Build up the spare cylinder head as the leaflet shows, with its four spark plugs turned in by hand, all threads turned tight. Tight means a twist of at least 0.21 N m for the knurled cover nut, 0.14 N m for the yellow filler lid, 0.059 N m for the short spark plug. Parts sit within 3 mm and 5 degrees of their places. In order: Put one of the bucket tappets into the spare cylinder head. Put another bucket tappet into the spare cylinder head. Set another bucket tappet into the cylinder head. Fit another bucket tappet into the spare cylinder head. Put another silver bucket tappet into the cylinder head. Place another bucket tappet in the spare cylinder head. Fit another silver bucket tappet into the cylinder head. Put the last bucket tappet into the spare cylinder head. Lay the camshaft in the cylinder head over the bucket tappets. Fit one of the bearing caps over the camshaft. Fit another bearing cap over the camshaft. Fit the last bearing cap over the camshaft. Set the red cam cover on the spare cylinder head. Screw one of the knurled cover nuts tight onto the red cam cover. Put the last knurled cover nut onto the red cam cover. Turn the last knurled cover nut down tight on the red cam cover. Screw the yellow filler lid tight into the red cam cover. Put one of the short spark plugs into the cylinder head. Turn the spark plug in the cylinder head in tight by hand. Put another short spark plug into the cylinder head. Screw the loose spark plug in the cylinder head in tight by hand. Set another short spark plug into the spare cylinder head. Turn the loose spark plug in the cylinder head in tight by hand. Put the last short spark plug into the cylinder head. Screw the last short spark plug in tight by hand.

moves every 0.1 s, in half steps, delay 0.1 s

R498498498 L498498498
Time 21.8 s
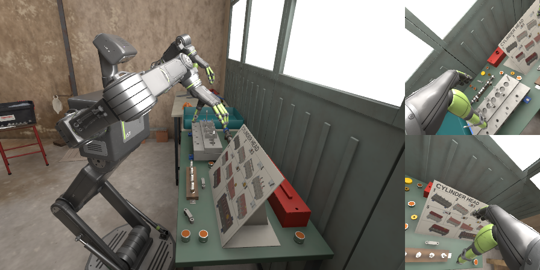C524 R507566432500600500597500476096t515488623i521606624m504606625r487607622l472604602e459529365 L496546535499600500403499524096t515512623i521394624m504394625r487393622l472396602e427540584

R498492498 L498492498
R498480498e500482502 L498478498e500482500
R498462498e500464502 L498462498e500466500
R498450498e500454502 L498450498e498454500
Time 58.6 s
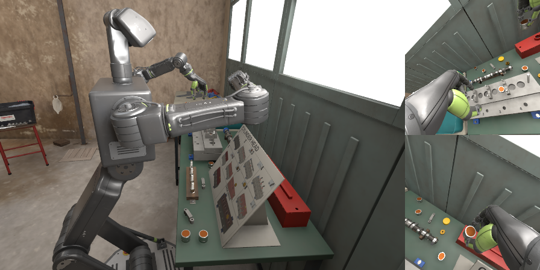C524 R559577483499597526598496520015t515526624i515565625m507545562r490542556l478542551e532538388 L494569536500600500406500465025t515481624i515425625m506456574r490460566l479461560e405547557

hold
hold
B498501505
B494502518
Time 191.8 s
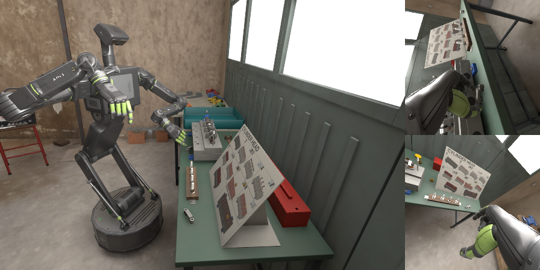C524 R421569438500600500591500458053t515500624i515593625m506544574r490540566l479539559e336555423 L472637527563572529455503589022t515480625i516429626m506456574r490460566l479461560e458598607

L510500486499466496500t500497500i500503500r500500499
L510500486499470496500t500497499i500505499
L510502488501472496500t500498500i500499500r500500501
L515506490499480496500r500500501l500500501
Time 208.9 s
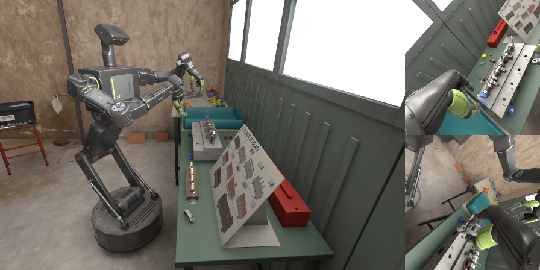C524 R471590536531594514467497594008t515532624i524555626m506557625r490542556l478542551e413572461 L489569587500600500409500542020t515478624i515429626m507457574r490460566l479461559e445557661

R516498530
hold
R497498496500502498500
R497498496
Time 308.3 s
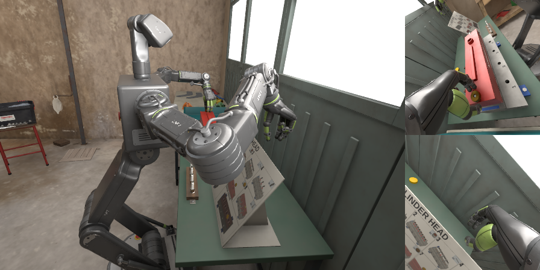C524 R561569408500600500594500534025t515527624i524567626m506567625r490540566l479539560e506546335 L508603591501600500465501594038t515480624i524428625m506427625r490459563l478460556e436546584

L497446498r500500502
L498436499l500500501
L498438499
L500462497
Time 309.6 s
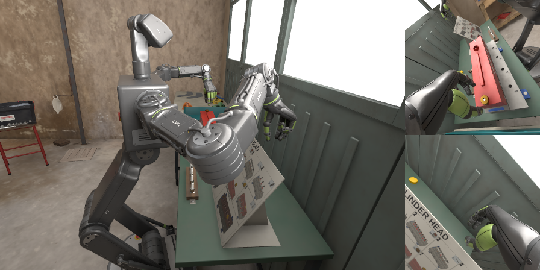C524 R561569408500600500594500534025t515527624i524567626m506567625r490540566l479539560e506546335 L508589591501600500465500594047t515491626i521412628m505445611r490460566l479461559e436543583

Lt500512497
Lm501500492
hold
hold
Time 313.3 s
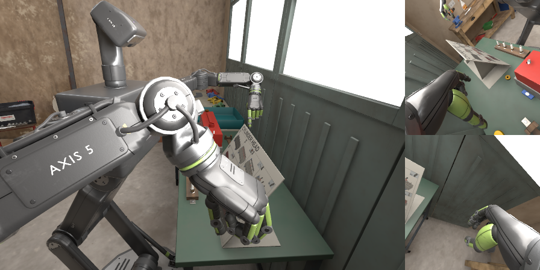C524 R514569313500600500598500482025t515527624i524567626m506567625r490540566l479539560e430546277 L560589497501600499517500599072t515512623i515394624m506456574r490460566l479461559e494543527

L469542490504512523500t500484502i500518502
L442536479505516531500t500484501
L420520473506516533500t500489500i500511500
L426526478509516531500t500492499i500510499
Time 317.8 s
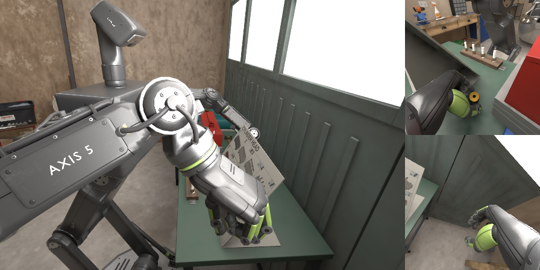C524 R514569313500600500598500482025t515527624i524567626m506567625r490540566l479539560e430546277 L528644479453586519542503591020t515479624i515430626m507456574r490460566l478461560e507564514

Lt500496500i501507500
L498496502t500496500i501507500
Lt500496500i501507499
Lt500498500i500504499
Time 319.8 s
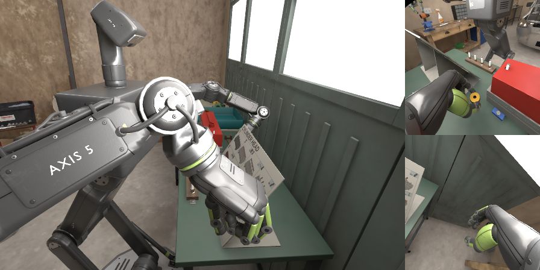C524 R514569313500600500598500482025t515527624i524567626m506567625r490540566l479539560e430546277 L540617492453587518542503591012t515474624i515439625m507456563r490459557l478459552e508555515

L487460507500474500500
L483450506500468500500r500498499
L481444508500464500500
L481444508500464500500
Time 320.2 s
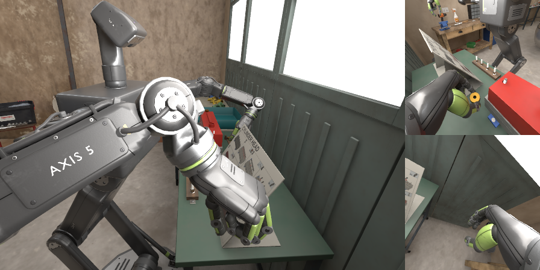C524 R514569313500600500598500482025t515527624i524567626m506567625r490540566l479539560e430546277 L537608493451587508522503598012t515474624i515439625m507455562r490457556l478458551e501550522

L483444508500462500500
L483446508498462500500
L481444508498462500500
L477448508500464502500
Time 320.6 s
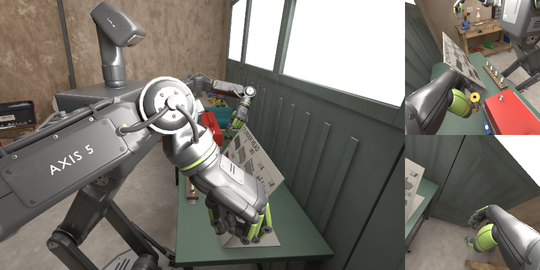C524 R514568313500600500598500482025t515527624i524567626m506567625r490540566l479539560e430546277 L534597494451587493493504600012t515474624i515439625m507455562r490457556l478458551e488548531

L469460509500464502500
L460474514500464500500
L452486517500462500500
L446496516498464500500
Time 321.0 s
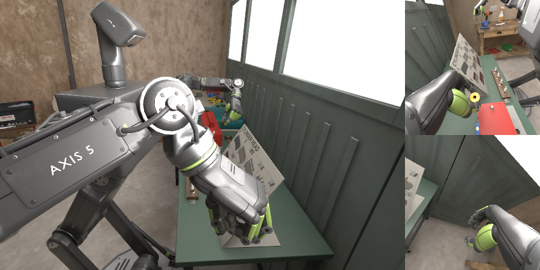C524 R514569313500600500598500482025t515527624i524567626m506567625r490540566l479539560e430546277 L527589496454587480466503594012t515474624i515439625m507455562r490457556l478458551e473549539

L444508516498464500500
L450518515500468500500e406534510
L467528510500480500500e439524503
L486532502e478514500
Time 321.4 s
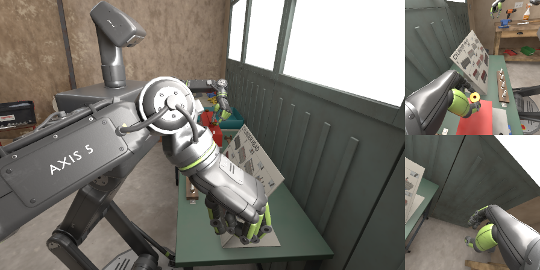C524 R514568313500600500598500482025t515527624i524567626m506567625r490540566l479539560e430546277 L516592499461586469444504583012t515474624i515439625m507455562r490457556l478458551e452556543

L498522500e498504500
L502508500502500500500e502498500
hold
hold
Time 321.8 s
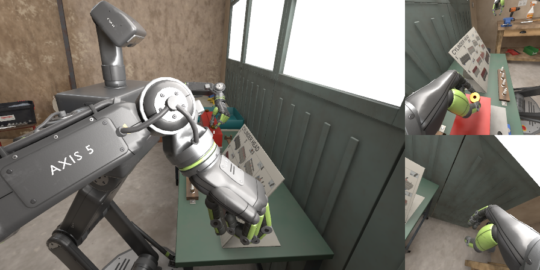C524 R514569313500600500598500482025t515527624i524567626m506567625r490540566l479539560e430546277 L516597499461586469443504582012t515474624i515439625m507455562r490457556l478458551e449558543

hold
hold
L500498498
L501498494
L501498492500500502500
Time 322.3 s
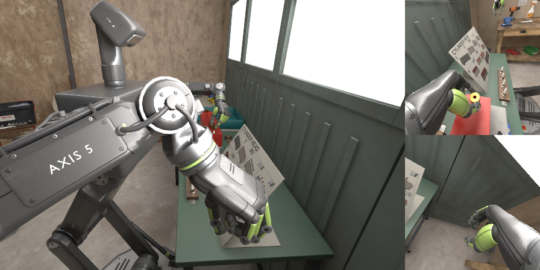C524 R514568313500600500598500482025t515527624i524567626m506567625r490540566l479539560e430546277 L516596499461587469443504582012t515474624i515439625m507455562r490457556l478458551e449557543

L503500492
L503502492
L500502496
L498504498
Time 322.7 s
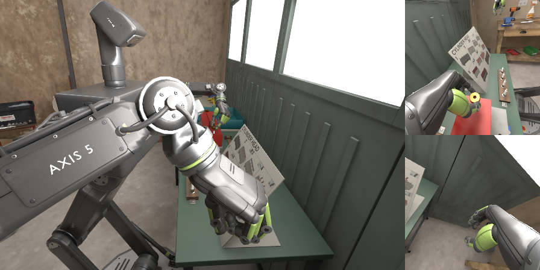C524 R514568313500600500598500482025t515527624i524567626m506567625r490540566l479539560e430546277 L516597498460586469443503582012t515474624i515439625m507455562r490457556l478458551e450557543

L498506500
L498506500
L498506500
L500506500
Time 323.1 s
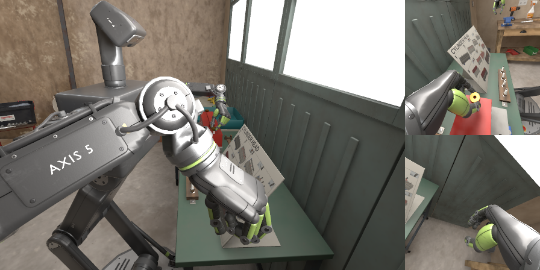C524 R514568313500600500598500482025t515527624i524567626m506567625r490540566l479539560e430546277 L516598497460586469443503582012t515474624i515439625m507455562r490457556l478458551e450557543

L500506500
L498506498
L498506498
L498504500
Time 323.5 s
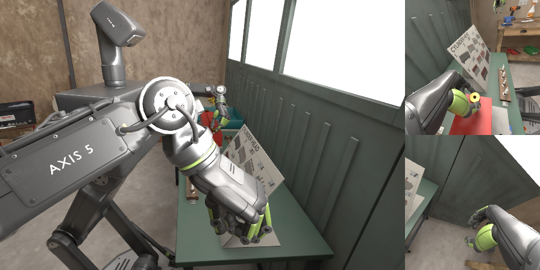C524 R514568313500600500598500482025t515527624i524567626m506567625r490540566l479539560e430546277 L516600497460586469443503582012t515474624i515439625m507455562r490457556l478458551e450557543

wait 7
L498498498t500492498i501507498
Lt501500500i500501500
Lt500502500i500498500
Lt500504500i500496500
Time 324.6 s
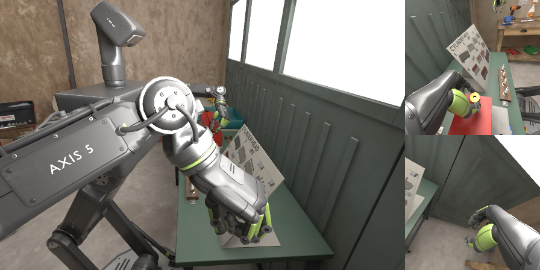C524 R514568313500600500598500482025t515527624i524567626m506567625r490540566l479539560e430546277 L516601497460586469442503582014t515476624i515438626m507455562r490457556l478458551e450557543

Lt500507500i500489500m500500502r500501502l500501501
Li500490500m500503504r500502505l501503503
L498498500t500501500i500493500m499501508r500501504l501502505
Lt500498500i500499500m499502508r500502507
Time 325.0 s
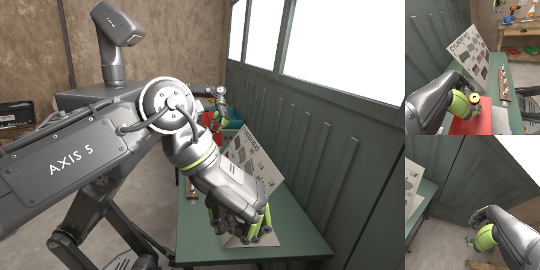C524 R514568313500600500598500482025t515527624i524567626m506567625r490540566l479539560e430546277 L516601497460586469443503582024t515482624i515428626m507457565r490458559l478460553e450557543

Lt500497500m499500506l500500502
Lm500500504r500501504l500500502
L498486500502500498500r500500502
L496468500505500494500r500500502
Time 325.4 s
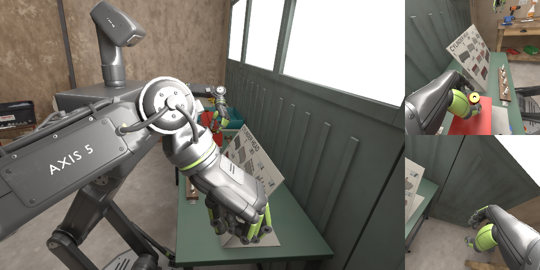C524 R514568313500600500598500482025t515527624i524567626m506567625r490540566l479539560e430546277 L516601497460586469443503582022t515479624i515428626m506457573r490460564l478461557e450557543

L496460498510500487500m500499501l501500502
L494468495516498480500
L492478497521498474500
L492482497523500472500l500500501
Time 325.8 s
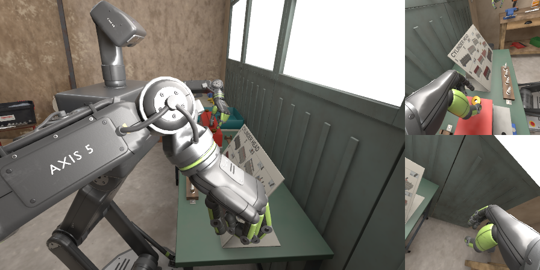C524 R514568313500600500598500482025t515527624i524567626m506567625r490540566l479539560e430546277 L516594497471593477442502582022t515479624i515428626m506456574r490460566l479461559e446558543

L492484497523500472500
L492484497521500472500e472518495
L494486497517500478500
L496490498512500483500
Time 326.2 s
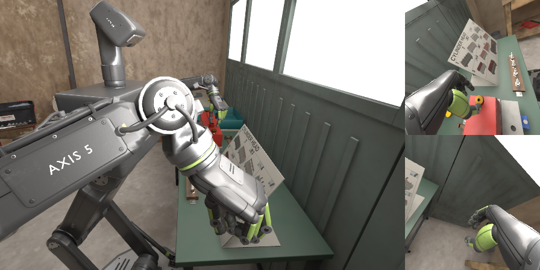C524 R514568313500600500598500482025t515527624i524567626m506567625r490540566l479539560e430546277 L515591497491599493442501582022t515479624i515428626m506456574r490460566l479461559e439561542

L498494498509500489500
L498494498507500491500
L498496500505500494500
hold
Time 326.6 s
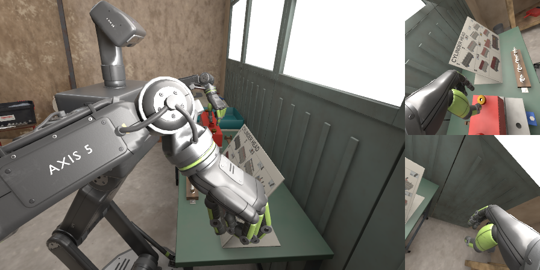C524 R514568313500600500598500482025t515527624i524567626m506567625r490540566l479539560e430546277 L515590497499600500442500582022t515479624i515428626m506456574r490460566l479461559e436562542

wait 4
L500500498
hold
hold
hold
Lt500501500i500498500m500500501
Lt499508501i501490501m499500511
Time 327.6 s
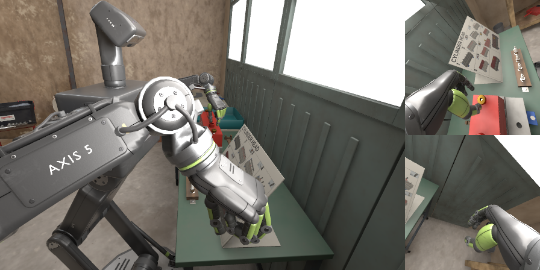C524 R514568313500600500598500482025t515527624i524567626m506567625r490540566l479539560e430546277 L515591497500600500442500582022t515479624i515428626m506456574r490460566l479461559e436562542

Lt499519501i504478501m498486535
Lt500527500i504475500m498463547
Lt501526498i507478498m499442539
Li505487497m502455518
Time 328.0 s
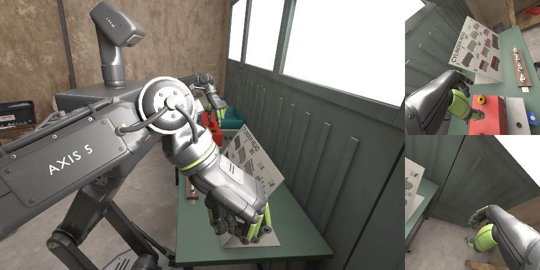C524 R514568313500600500598500482025t515527624i524567626m506567625r490540566l479539560e430546277 L515591497500600500442500582066t515501626i519404627m504436616r490460566l479461559e436562542

Lm502470503
Lm502487499
hold
Li501496499
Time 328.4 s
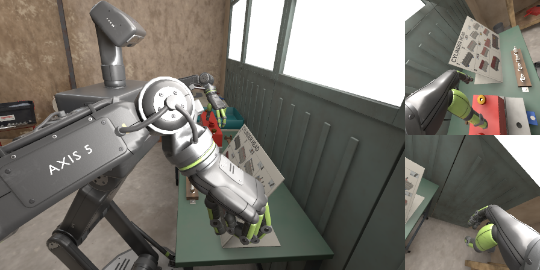C524 R514568313500600500598500482025t515527624i524567626m506567625r490540566l479539560e430546277 L515591497500600500442500582096t516512623i523398626m506395625r490460566l479461559e436562542

hold
hold
L500510502t499484501i500512500m500512500
L500520502i500512501
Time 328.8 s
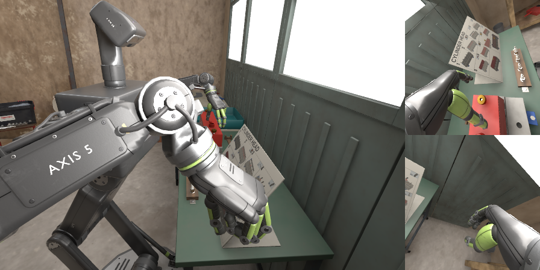C524 R514568313500600500598500482025t515527624i524567626m506567625r490540566l479539560e430546277 L515591497500600500442500582096t516512623i524395625m506393625r490460566l479461559e436562542

L500522502t500486500i500512500m500512500
L500518500t500489500i500511500m500512500
L500510500500500498500t500487500i500511500m500512500
Lt500486500i500512500m500512500
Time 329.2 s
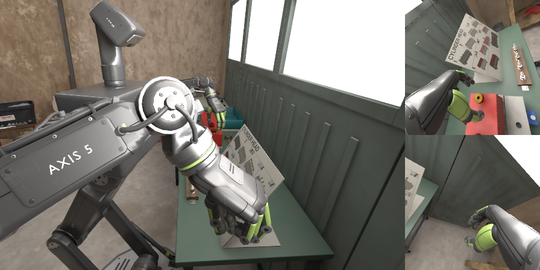C524 R514568313500600500598500482025t515527624i524567626m506567625r490540566l479539560e430546277 L515595498500600500442500582071t515495624i524410625m506408625r490460566l479461559e435562542

Li500511500m500512500
Lt500499500i500501500m500501500
Lt500495499i500503499m500503499r500500498l500500499
Lt500501500i500501500m500501500r500500499l500500501
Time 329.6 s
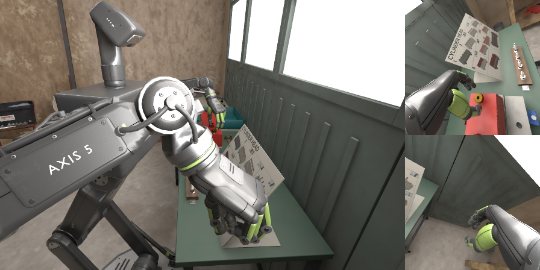C524 R514568313500600500598500482025t515527624i524567626m506567625r490540566l479539560e430546277 L515595498500600500442500582046t515483624i524422626m506420625r490460566l479461559e434562541

Lt500495500i500506500m500505500r500500499l500500499
Lt500500501i500503501r500500501l501500501
Lt500496500i500501500m500501500
L500496500t500501500m500502500
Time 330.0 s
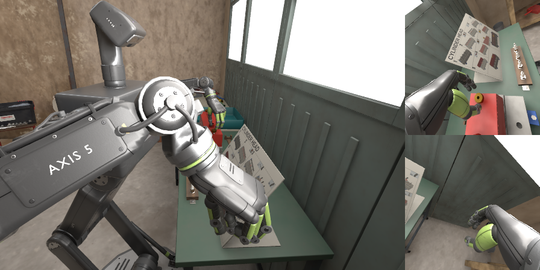C524 R514568313500600500598500482025t515527624i524567626m506567625r490540566l479539560e430546277 L515595498500600500442500582039t515480624i524426626m506424625r490460566l479461559e434562541

Lm500501500
L500500500
L498510500
L498518500
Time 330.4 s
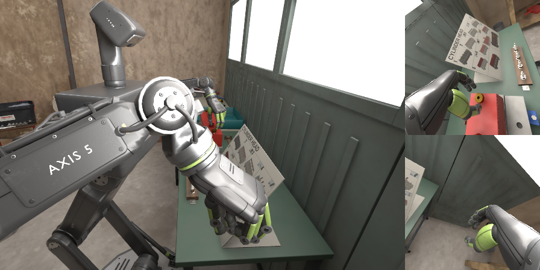C524 R514568313500600500598500482025t515527624i524567626m506567625r490540566l479539560e430546277 L515596498501600500442500582040t515480624i524425625m506425625r490460566l479461560e434562541

L498522498
L500522498
L500512500
hold
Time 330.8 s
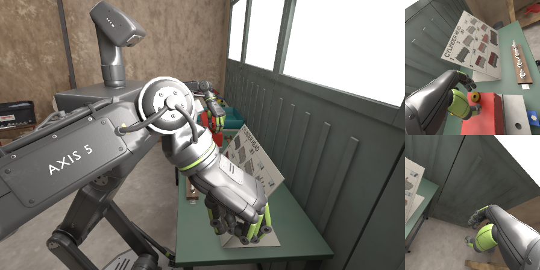C524 R514568313500600500598500482025t515527624i524567626m506567625r490540566l479539560e430546277 L515600498500600500442500582040t515480624i524425625m506425625r490460566l479461560e433562541

hold
L503500494
L505502489
L508500485
L510500487500500502500e518502502
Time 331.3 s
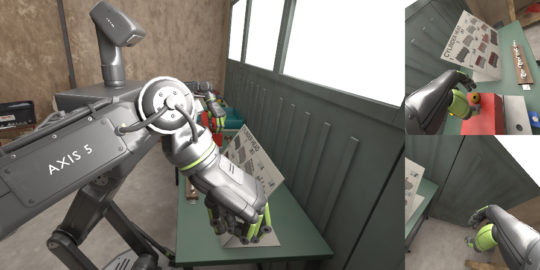C524 R514568313500600500598500482025t515527624i524567626m506567625r490540566l479539560e430546277 L516601497500600500442500582040t515480624i524425625m506425625r490460566l479461560e434562541

L517498492
L523498496
L525498495t499495500
L524498485t498492499
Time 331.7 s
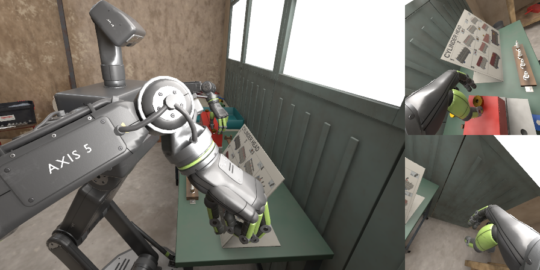C524 R514568313500600500598500482025t515527624i524567626m506567625r490540566l479539560e430546277 L519601495499600500442500582046t516487625i524425625m506425625r490460566l479461560e439561542

L517498476t499490499
L507498471t501487499
L495498469t505487499
L485498472t508489500
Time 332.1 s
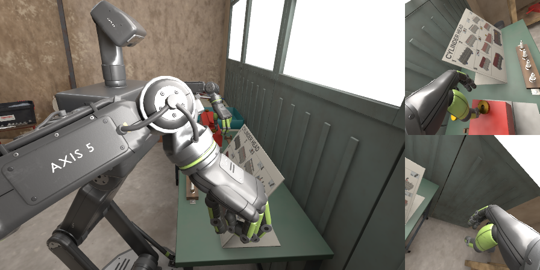C524 R514568313500600500598500482025t515527624i524567626m506567625r490540566l479539560e430546277 L523601492500600500443500582044t508484624i524425625m506425625r490460566l479461560e443559543

L474498481t509494500
L469498493t508500501
L473498505t502504501
L478500514t500506501
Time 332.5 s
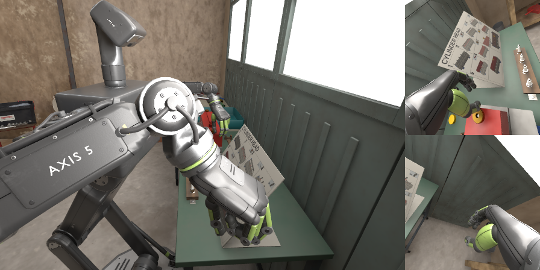C524 R514569312500600500598500482025t515527624i524567626m506567625r490540566l479539560e430546277 L519601488500600500443500582032t517473624i524425625m506425625r490460566l479461560e441560542

L486500521t498507500
L493500525t496508500e484512496
L505500527t495509500
L513500526t494508500
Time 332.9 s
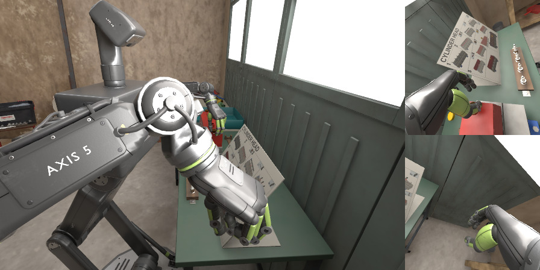C524 R514569312500600500598500482025t515527624i524567626m506567625r490540566l479539560e430546277 L515601491500600500442500582035t519475624i524425625m506425625r490460566l479461560e436562542

L524498519
L529498507t492502500
L529500495t495498500
L522500484t497496500
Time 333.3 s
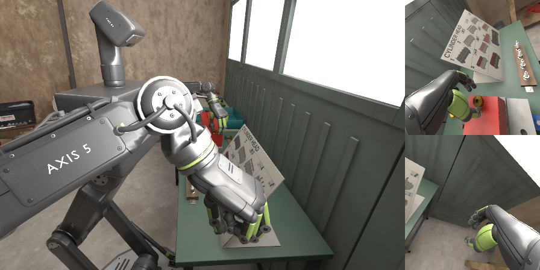C524 R514568313500600500598500482025t515527624i524567626m506567625r490540566l479539560e430546277 L519601495499600500442500582046t514487624i524425625m506425625r490460566l479461560e438561542

L513498477t500494500
L505496474t502493500
L495498473t505492500
L485498474t507492501
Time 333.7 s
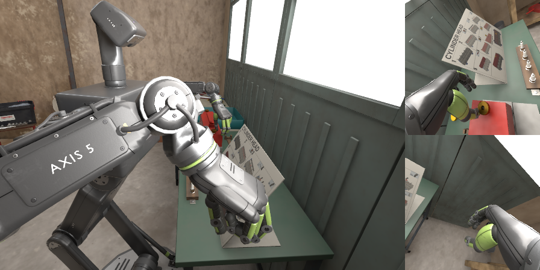C524 R514568313500600500598500482025t515527624i524567626m506567625r490540566l479539560e430546277 L523601492500600500442500582046t507486624i524425625m506425625r490460566l479461560e443559543

L476498481t509493501
L469500491t510497501
L468500502t510502501
L470500515t509506501e468518494
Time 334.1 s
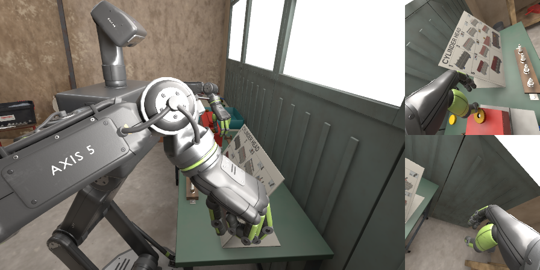C524 R515569313500600500598500482025t515527624i524567626m506567625r490540566l479539560e430546277 L520601488500600500443500582032t511473624i524425625m506425625r490460566l479461560e441559543

L481500524t506508501
L491500527t503510501
L503500527t500507500
L514500522t498506500
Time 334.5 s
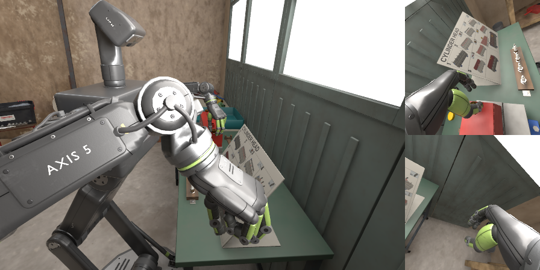C524 R514568313500600500598500482025t515527624i524567626m506567625r490540566l479539560e430546277 L515601492500600500442500582038t521478624i524425625m506425625r490460566l479461560e436562542

L521498512t497504500
L524498505t496501500
L525498495t495498500
L524498487t494495500
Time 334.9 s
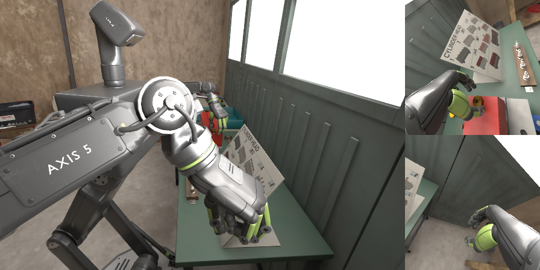C524 R514568313500600500598500482025t515527624i524567626m506567625r490540566l479539560e430546277 L519601495499600500442500582047t522488625i524425625m506425625r490460566l479461560e438561542

L519500478t494490500
L509500471t495486499
L497498470t499483499
L485498470500500500500t504483499
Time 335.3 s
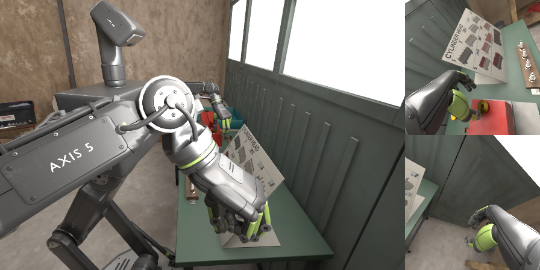C524 R514568313500600500598500482025t515527624i524567626m506567625r490540566l479539560e430546277 L523601493500600500442500582050t509491624i524425625m506425625r490460566l479461560e443559543

L474498477t508487499
L469498489t508493500
L470498501t508499501
L475500511t507504501e474516495
